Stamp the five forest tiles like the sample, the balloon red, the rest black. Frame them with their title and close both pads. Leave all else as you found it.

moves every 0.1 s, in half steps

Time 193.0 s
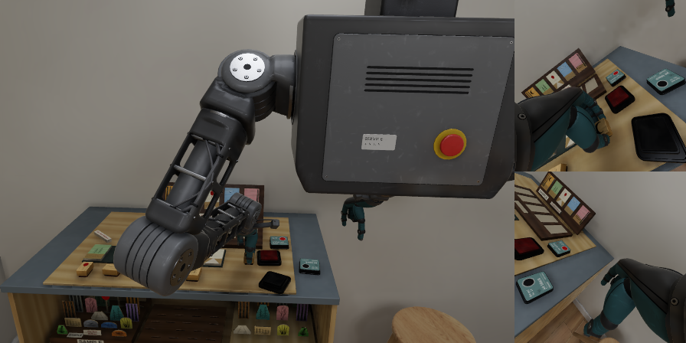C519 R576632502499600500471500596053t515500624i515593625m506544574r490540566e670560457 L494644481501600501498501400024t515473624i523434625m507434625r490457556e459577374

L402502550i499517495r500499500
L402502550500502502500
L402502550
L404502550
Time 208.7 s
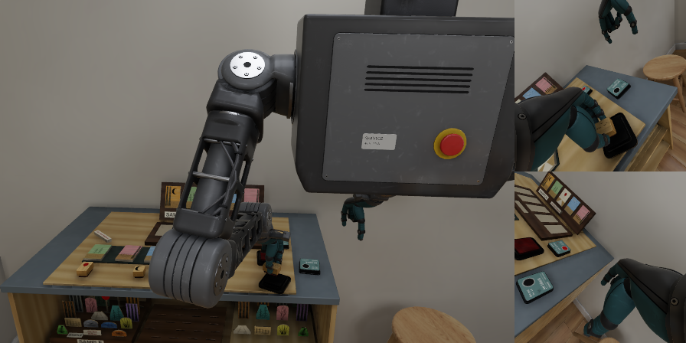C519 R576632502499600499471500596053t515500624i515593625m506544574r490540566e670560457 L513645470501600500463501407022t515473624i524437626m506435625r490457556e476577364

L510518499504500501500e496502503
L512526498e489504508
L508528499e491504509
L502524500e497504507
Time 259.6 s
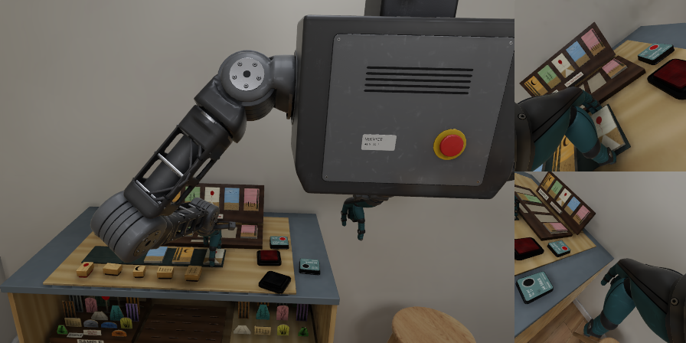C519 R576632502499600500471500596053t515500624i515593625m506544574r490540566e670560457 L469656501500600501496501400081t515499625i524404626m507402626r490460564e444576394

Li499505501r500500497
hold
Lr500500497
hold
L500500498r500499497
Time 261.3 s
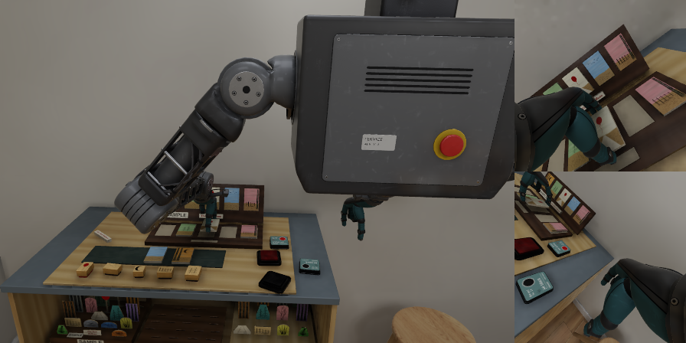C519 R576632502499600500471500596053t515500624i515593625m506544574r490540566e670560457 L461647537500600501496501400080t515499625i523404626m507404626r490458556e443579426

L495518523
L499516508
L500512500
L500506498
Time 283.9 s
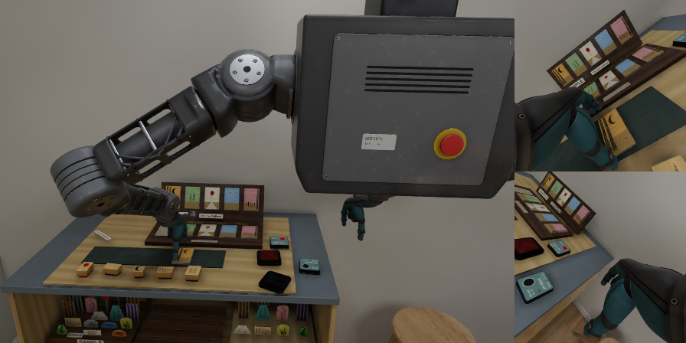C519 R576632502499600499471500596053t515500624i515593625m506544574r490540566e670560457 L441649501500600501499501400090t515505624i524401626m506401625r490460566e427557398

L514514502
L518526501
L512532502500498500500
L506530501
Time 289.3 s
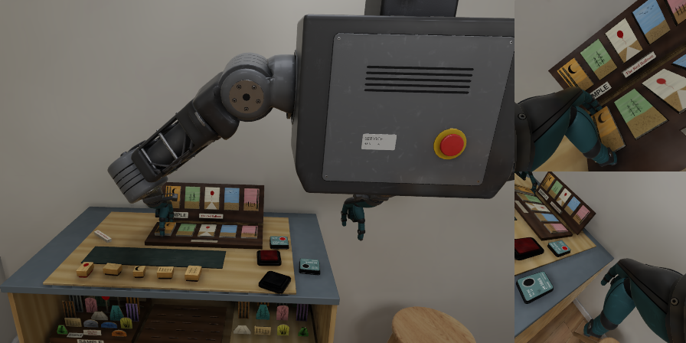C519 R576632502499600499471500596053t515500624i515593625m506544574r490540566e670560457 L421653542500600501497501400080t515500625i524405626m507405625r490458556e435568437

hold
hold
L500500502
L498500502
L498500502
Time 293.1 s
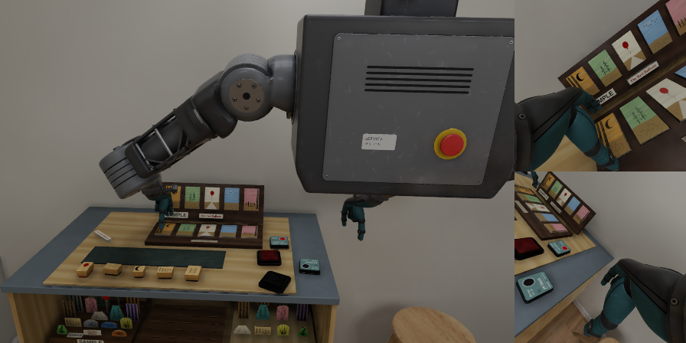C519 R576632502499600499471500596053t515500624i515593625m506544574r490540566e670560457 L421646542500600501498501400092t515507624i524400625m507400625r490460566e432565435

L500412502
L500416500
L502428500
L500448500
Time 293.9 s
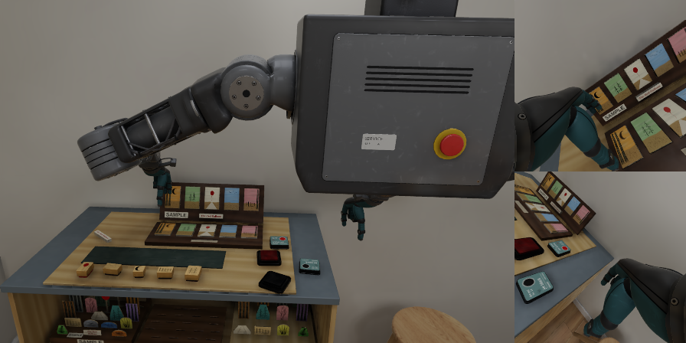C519 R576632502499600499471500596053t515500624i515593625m506544574r490540566e670560457 L421624542500600501498501400092t515507624i524400625m507400625r490460566e424553431

hold
hold
L498500500502498500500
L483492509504494501500
L455478523507486505500e507512507
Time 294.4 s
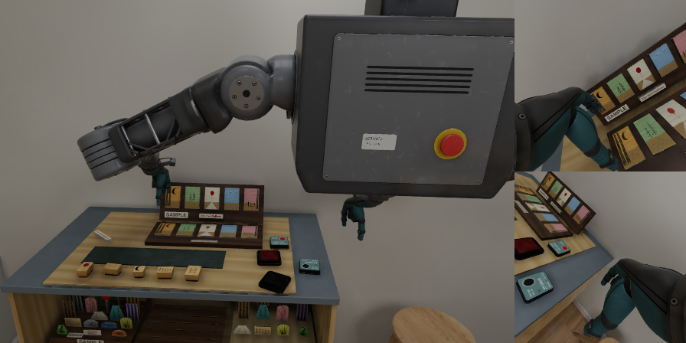C519 R576632502499600499471500596053t515500624i515593625m506544574r490540566e670560457 L419623543499600503501503400092t515507624i524400625m507400625r490460566e424553430

L422462535509476509500e516524514
L394456535513466508500e523534519
L372460522513456508500e530538524
L361472502509446505500e534542527
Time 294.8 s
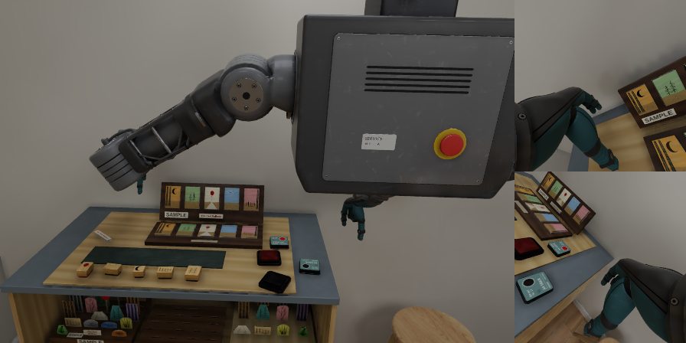C519 R576632502499600500471500596053t515500624i515593625m506544574r490540566e670560457 L399616550494599509522511403092t515507624i524400625m507400625r490460566e428559434

L363494477504440501500e537542531
L376520455501440496500e539540531
L401544442497444492500e541536531
L430560437492450489500e538532529
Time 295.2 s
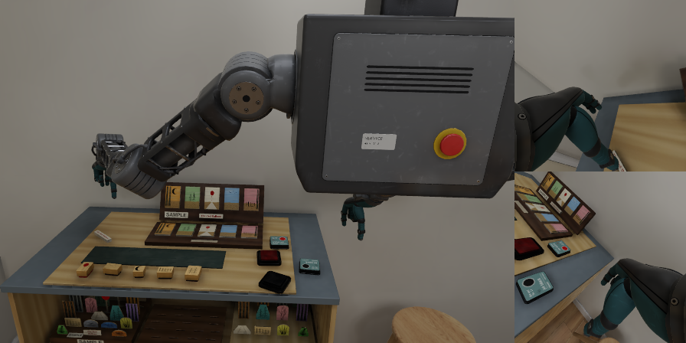C519 R576632502499600500471500596053t515500624i515593625m506544574r490540566e670560457 L372620541494600507563509423092t515507624i524400625m507400625r490460566e436567441

L457564441490458489500e534526523
L479556453493470491500e523520517
L492538471495482493500e516510510
Le507504507
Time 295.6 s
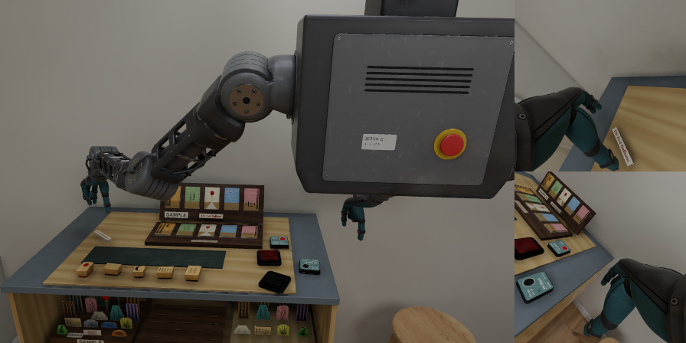C519 R576632502499600499471500596053t515500624i515593625m506544574r490540566e670560457 L368630532501600501577500436092t515507624i524400625m507400625r490460566e441571444

L498502498498498500500
hold
hold
hold
Lt500501500i499499500m499505500
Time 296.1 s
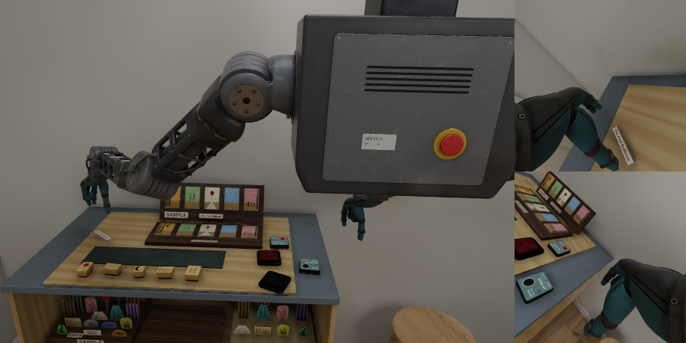C519 R576632502499600499471500596053t515500624i515593625m506544574r490540566e670560457 L368630532500600501577500436092t515507624i524400625m507400625r490460566e441571445

Lt500502500i496497500m498524495
Lt500504499i494496499m498548476
Lt500504499i493496499m500548460
Lm503529457
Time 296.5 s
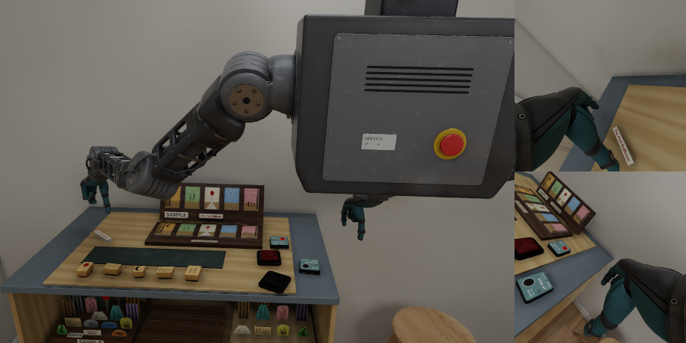C519 R576632502499600499471500596053t515500624i515593625m506544574r490540566e670560457 L368630532500600501577500436072t515511623i517395624m505452594r490460566e441571445

Lm502510472
Lt500501500m500501489
Lm500501496
L500500498
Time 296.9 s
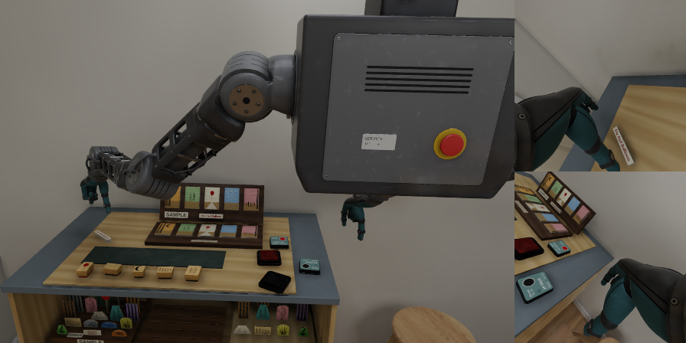C519 R576632502499600499471500596053t515500624i515593625m506544574r490540566e670560457 L368630532500600501577500436071t515512623i516396624m506456575r490460566e441571445

L498500488
L494500475500498500500
L489502451500496500500
L484502430500494500500
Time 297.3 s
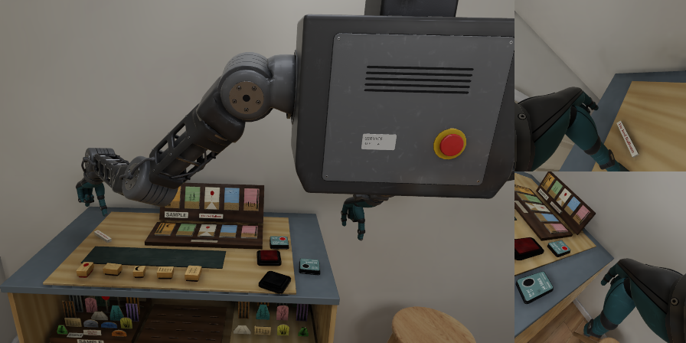C519 R576632502499600499471500596053t515500624i515593625m506544574r490540566e670560457 L366630525500600501578501437071t515512623i516396624m506457574r490460566e441573440

L481504410500492500500
L478504400500492500500
L477504396500492500500
L477502396500490500500
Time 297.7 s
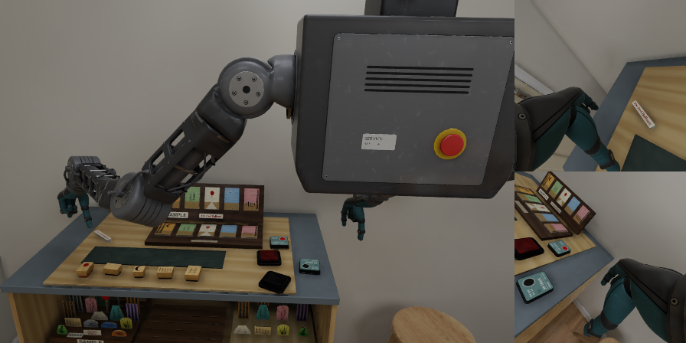C519 R576632502499600499471500596053t515500624i515593625m506544574r490540566e670560457 L361631505500600501581501442071t515512623i516396624m506457574r490460566e441577424

L477504398500490500500
L475504398500492500500
L475504397498492500500
L477502396498492500500
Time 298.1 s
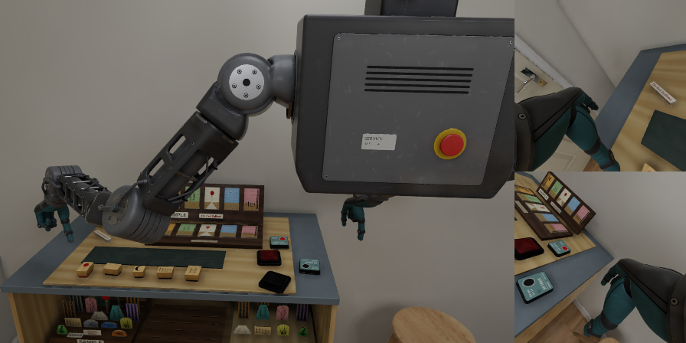C519 R576632502499600499471500596053t515500624i515593625m506544574r490540566e670560457 L356631484500600501585501447071t515512623i516396624m506457574r490460566e442579409

L478502400500492500500
L478504404500492500500
L482502418500492500500
L486502433500494500500
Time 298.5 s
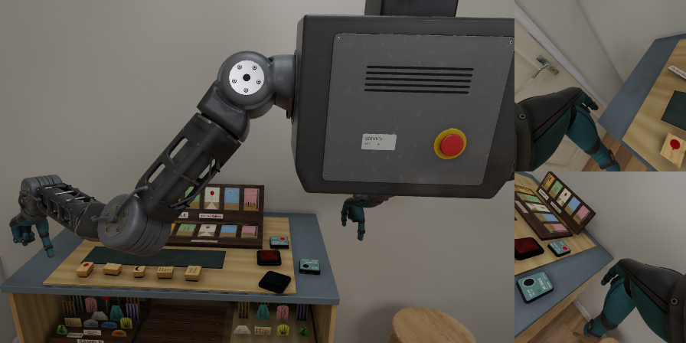C519 R576632502499600499471500596053t515500624i515593625m506544574r490540566e670560457 L352632465500600501588501452071t515512623i516396624m506457574r490460566e445579399

L489502455500496500500
L492502471
L496500486
hold
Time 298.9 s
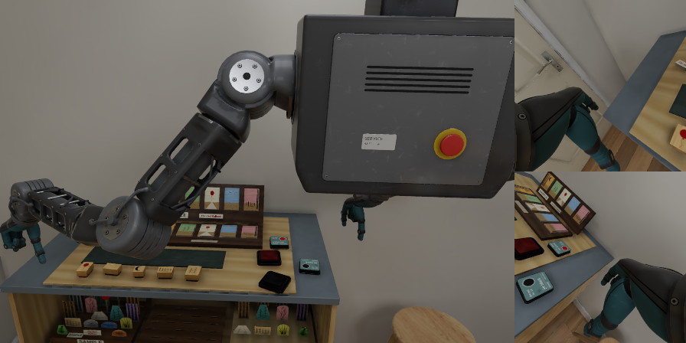C519 R576632502499600499471500596053t515500624i515593625m506544574r490540566e670560457 L350632460500600501588501453071t515512623i516396624m506457574r490460566e446578395

hold
hold
B503500497
B514501486
B531501470
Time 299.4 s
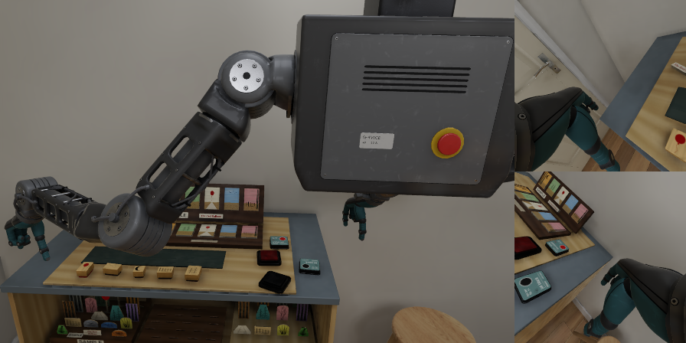C519 R578632504499600499473500596053t515500624i515593625m506544574r490540566e671560458 L352632467500600501587501451071t515512623i516396624m506457574r490460566e445578399

B546501456
B554502449
B554504449
B546506455
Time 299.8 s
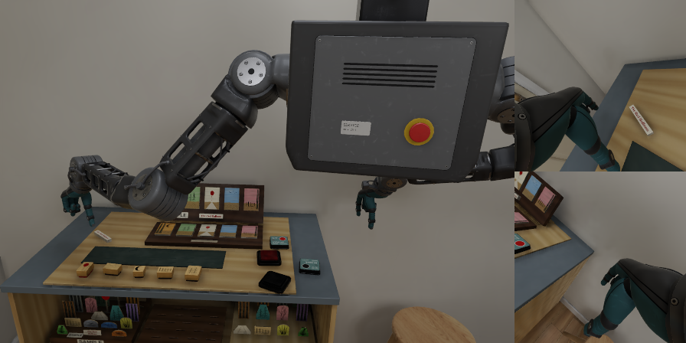C519 R593632522499600500487500599053t515500624i515593625m506544574r490540566e678560462 L364632518500600501579501439071t515512623i516396624m506457574r490460566e446578434

B532505468
B515502485
hold
hold
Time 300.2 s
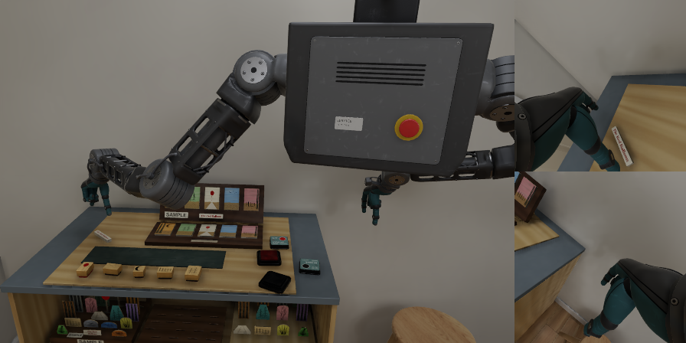C519 R597632527499600500491500600053t515500624i515593625m506544574r490540566e680560464 L368632532500600501577501436071t515512623i516396624m506457574r490460566e447578450

hold
hold
hold
hold
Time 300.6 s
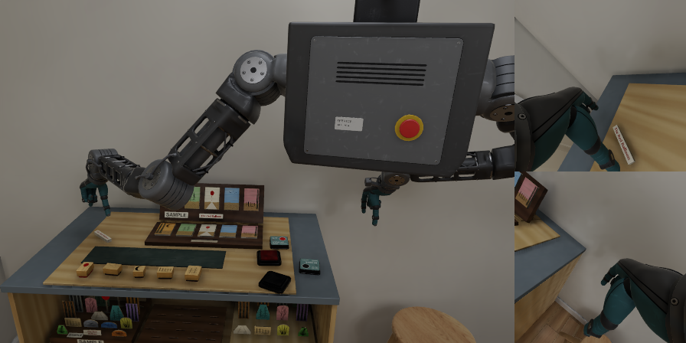C519 R597632526499600500491500600053t515500624i515593625m506544574r490540566e680560464 L368632532500600501577501436071t515512623i516396624m506457574r490460566e447578449

hold
L500510498t500498501i499500500
L497524496
L497546494
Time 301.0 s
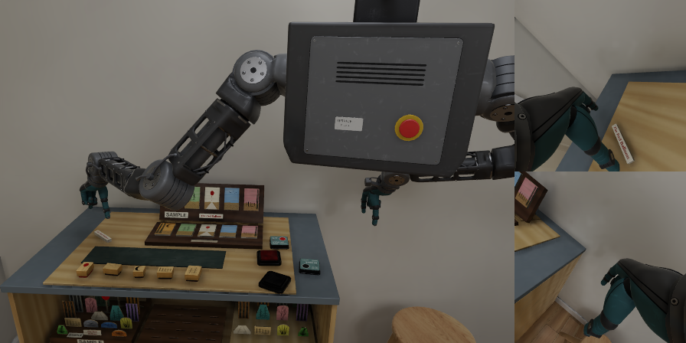C519 R597632527499600500491500600053t515500624i515593625m506544574r490540566e680560464 L367635531500600501577501436069t515510624i515396624m506457574r490460566e448578449

L495560495
L495562493
L495554493
L495538495
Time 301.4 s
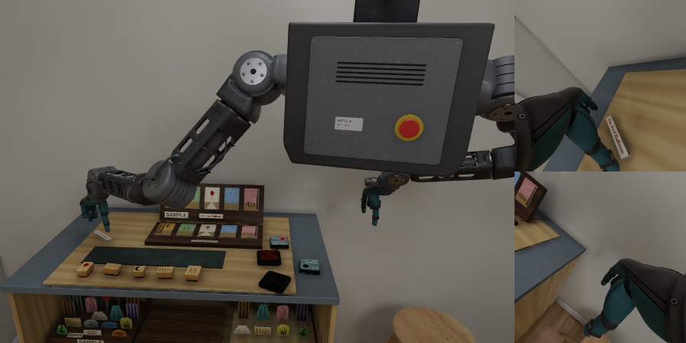C519 R597632527499600500491500600053t515500624i515593625m506544574r490540566e680560464 L366647530500600501577501436069t515510624i515396624m506457574r490460566e449580452

L497524496
L498510498498500500500
hold
hold
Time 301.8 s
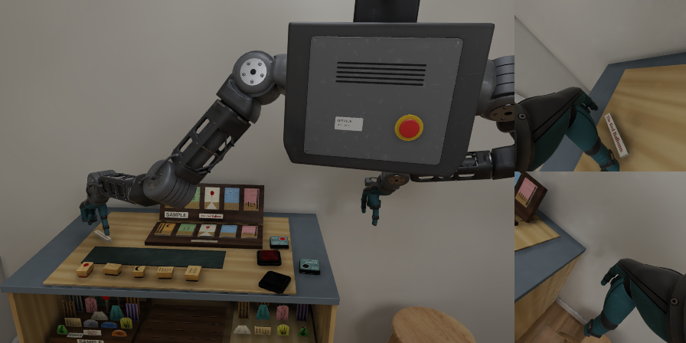C519 R597632527499600500491500600053t515500624i515593625m506544574r490540566e680560464 L366649530500600500577500436069t515510624i515396624m506457574r490460566e448580454

hold
L505506507
L510514513
L510526513
L507534507
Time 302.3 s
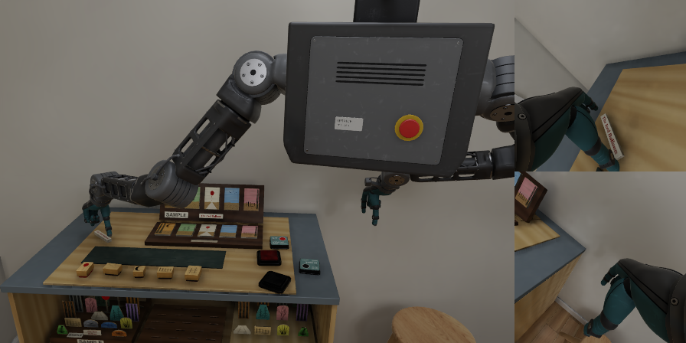C519 R597632527499600500491500600053t515500624i515593625m506544574r490540566e680560464 L367651531500600500577500436069t515510624i515396624m506457574r490460566e449580456

L503530504
L500520502
L500510500
hold
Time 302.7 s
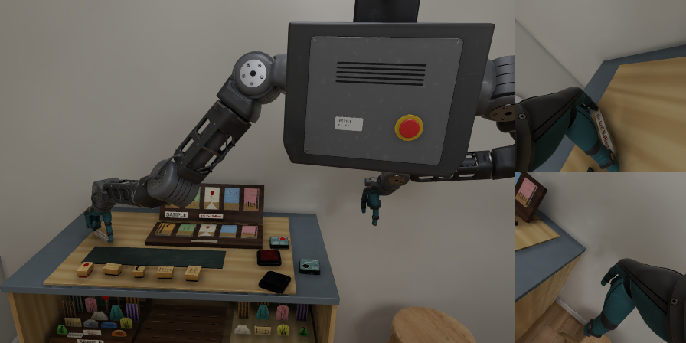C519 R597632527499600500491500600053t515500624i515593625m506544574r490540566e680560464 L368656532500600500577500436069t515510624i515396624m506457574r490460566e449581458

hold
Lt500493501i500505501
hold
Lt500494501i500506501
Lt500496500i500505500
Lt500497501i501504501
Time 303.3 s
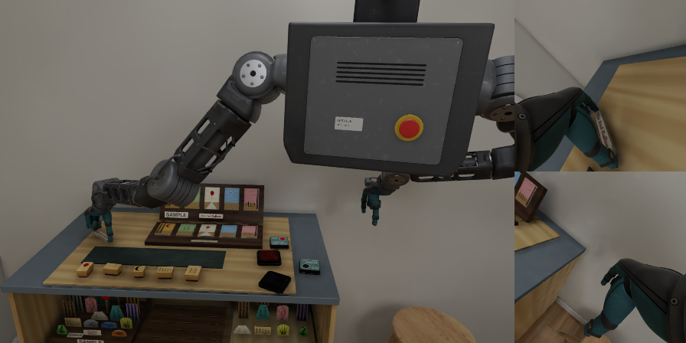C519 R597632527499600500491500600053t515500624i515593625m506544574r490540566e680560464 L368657532500600500577500436060t515504624i515402625m506457574r490460566e449581458

Lt500492502i501507502m500500498r500500498
Lt500487502i500511502m500500497r500500497
Lm500500497
Lm500500497r500500497
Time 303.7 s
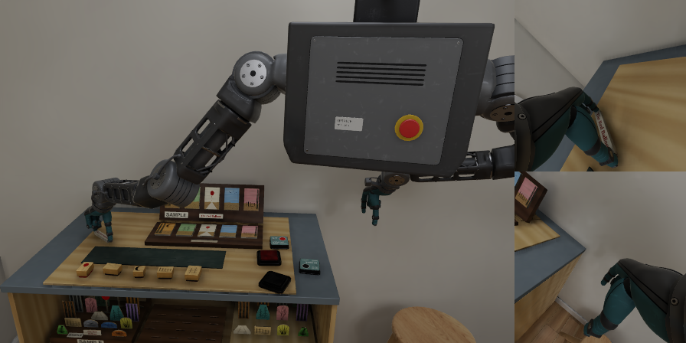C519 R597632527499600500491500600053t515500624i515593625m506544574r490540566e680560464 L368657532500600500577500436058t515503625i515403626m506457571r490460563e449581458

Lt500489501i500511502m500500497r500500497
Lm500500497
Lm500500497r500500497
L500498500
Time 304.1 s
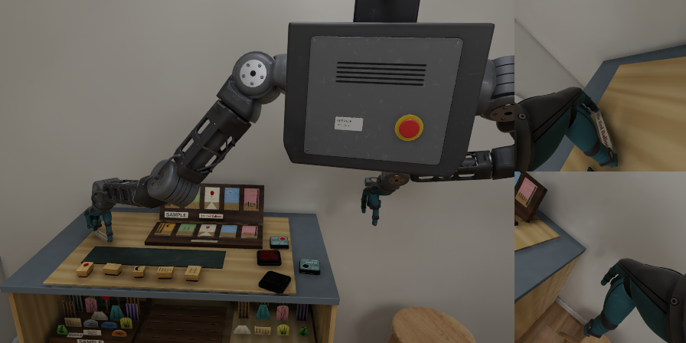C519 R597632527499600500491500600053t515500624i515593625m506544574r490540566e680560464 L368656532500600500577500436058t515503625i514403626m506456567r490460559e449581458

L500488500m500500497r500499497
L504472501
L518454501500496500500
L540446498500492498500m500499498r500499499
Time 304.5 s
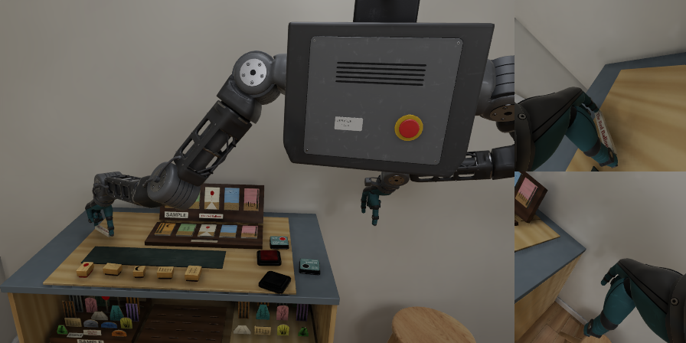C519 R597632527499600500491500600053t515500624i515593625m506544574r490540566e680560464 L370650532500600500578500438058t515503625i514403626m506456565r490459557e450581455

L572458496500486498500
L598478492500480500500
L612494494500476500500
L614500494500476500500
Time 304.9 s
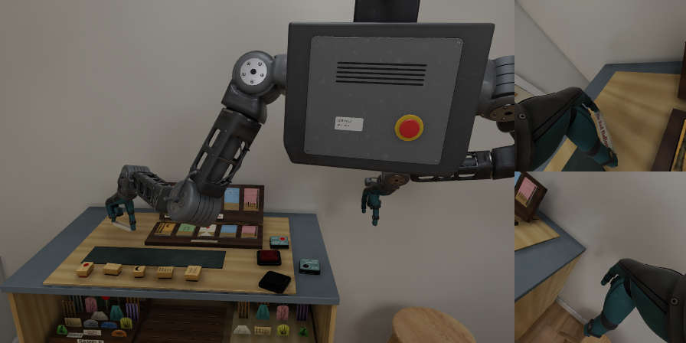C519 R597632527499600500491500600053t515500624i515593625m506544574r490540566e680560464 L390645530500600501586500449059t515503625i514403626m506455563r490458556e464589446

L613498496500476500500e577528473
L615500496500476500500e551510460
L612502494500476500500e523496452
L612502494500476498500e510490454
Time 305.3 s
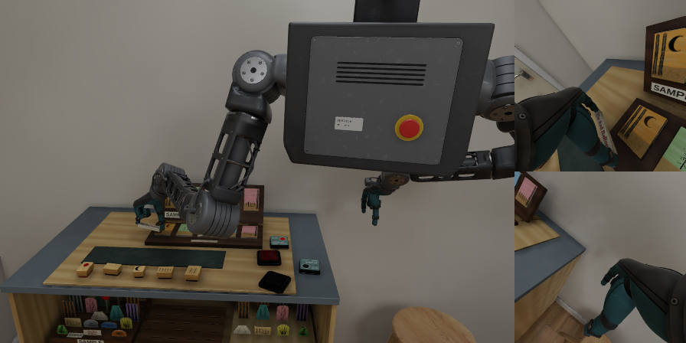C519 R597632527499600500491500600053t515500624i515593625m506544574r490540566e680560464 L414645529499600501594501465059t515503625i514403626m506455563r490458556e475592438

L614502494500476498500e501488464
L614500494500476498500e492486471
L612502494500476500500e485488482
L610502494500476500500e479490493
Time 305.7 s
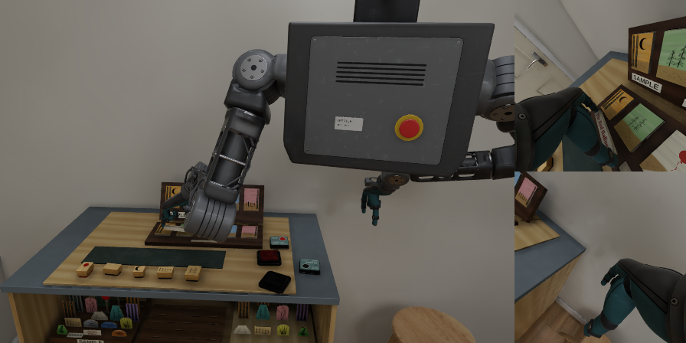C519 R597632527499600500491500600053t515500624i515593625m506544574r490540566e680560464 L437645527499600501598501482059t515503625i514403626m506455563r490458556e475589431

L606502495500478498500e486496504
L596504494498480498500e490500512
L576510497498484498500e502506516
L554516498500488500500e514510512
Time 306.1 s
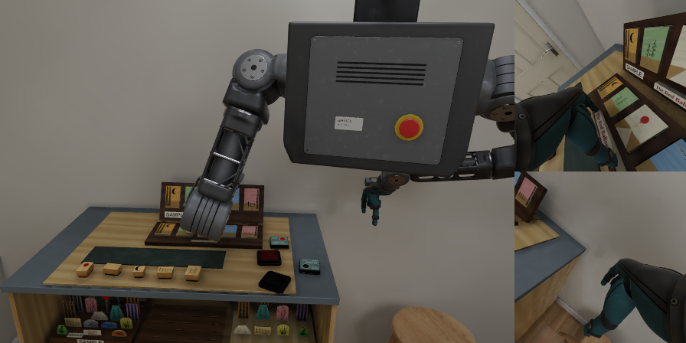C519 R597632527499600500491500600053t515500624i515593625m506544574r490540566e680560464 L455646526500600500600501495059t515503625i514403626m506455563r490458556e473589433

L530518498
L512518500500498498500
L498512500
L498506500
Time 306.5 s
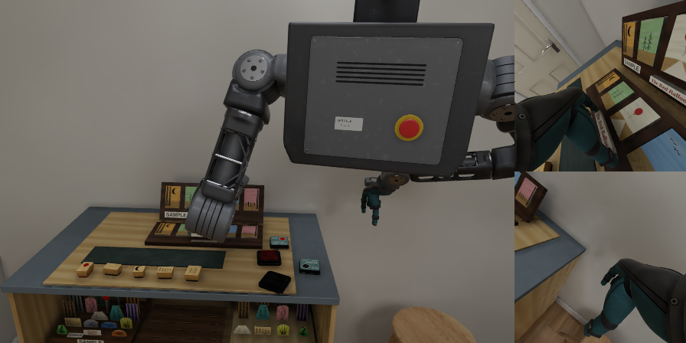C519 R597632527499600500491500600053t515500624i515593625m506544574r490540566e680560464 L458649526500600501600500497059t515503625i514403626m506455563r490458556e475590434

hold
L500502500
hold
hold
hold
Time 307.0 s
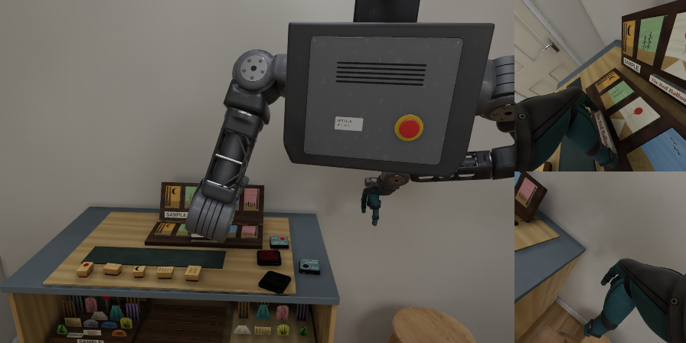C519 R597632527499600500491500600053t515500624i515593625m506544574r490540566e680560464 L458650526500600501600500497059t515503625i514403626m506455563r490458556e475590434

L499504494e491496495
L498510488e484492490
L498514488e487492492
L501512494
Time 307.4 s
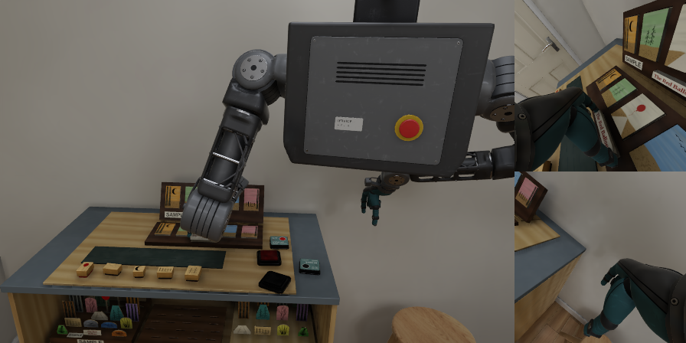C519 R597632527499600500491500600053t515500624i515593625m506544574r490540566e680560464 L458652524500600501600500497059t515503625i514403626m506455563r490458556e473589433

L502508498
L500506500
hold
hold
hold
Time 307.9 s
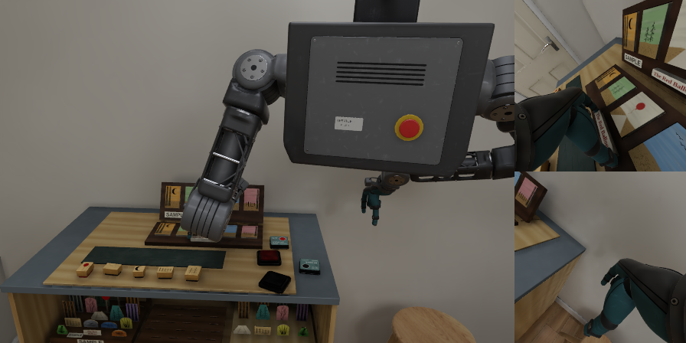C519 R597632527499600500491500600053t515500624i515593625m506544574r490540566e680560464 L458653524500600500600500497059t515503625i514403626m506455563r490458556e473589433

L500502500
L498504500
L500504500
L504502499
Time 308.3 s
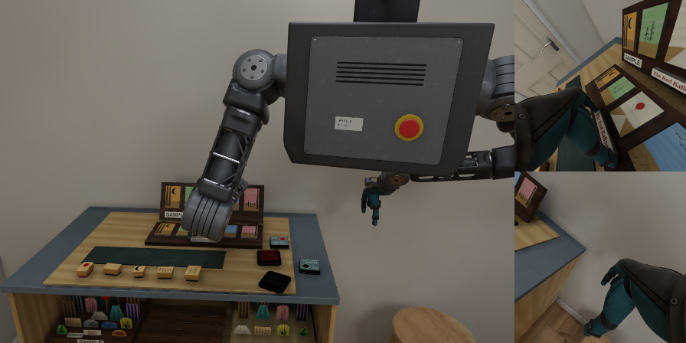C519 R597632527499600500491500600053t515500624i515593625m506544574r490540566e680560464 L458653524500600501600500497059t515503625i514403626m506455563r490458556e473589433

hold
L500500500
L498500500
hold
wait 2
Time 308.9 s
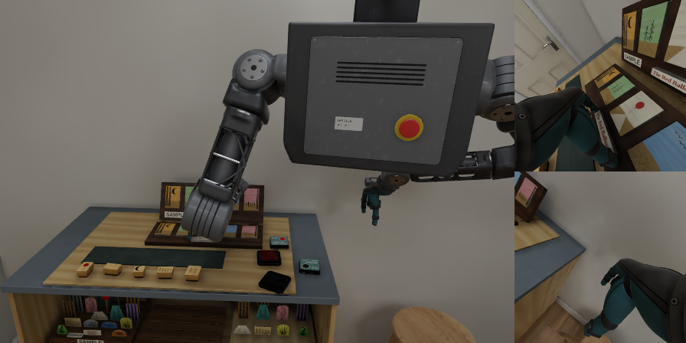C519 R597632527499600500491500600053t515500624i515593625m506544574r490540566e680560464 L458653524500600501600500497059t515503625i515403626m506455563r490458556e474589433

Lt500492501i501508501r500499500
Lt500497501i500503501
Lt500501500i500499500r500501500
Lt500503500i500497500r500501500
Lt500504499i500497499
hold
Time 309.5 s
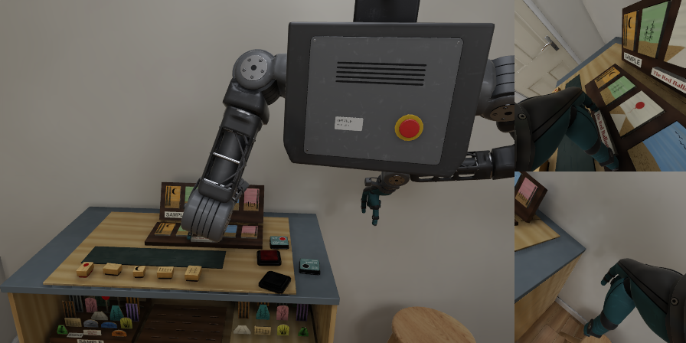C519 R597632527499600500491500600053t515500624i515593625m506544574r490540566e680560464 L458653524500600501600500497064t515506625i515400626m506455563r490458556e474589433

Lt500502499m500501504r500501503
Li500497499
Lt500501500
hold
